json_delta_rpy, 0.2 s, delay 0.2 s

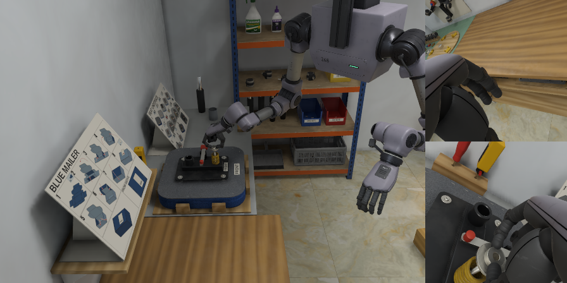R 389 -417 205, 2 -4 -100, 50 -87 5, 8, tips 16 29 108, 22 61 110, 5 45 63, -12 43 55, -28 40 51. L 389 329 322, 0 0 -100, -100 0 0, 60, tips 15 -9 125, 24 -85 126, 5 -85 125, -14 -85 122, -36 -85 110. Base. Camera 1327 712 1143, -54 -66 -52, -74 67 -7

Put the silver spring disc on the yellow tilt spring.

{"right": {"position": {"x": 0.0, "y": -0.1, "z": -2.6}, "grip": 0.00}, "left": {"grip": 0.62}}
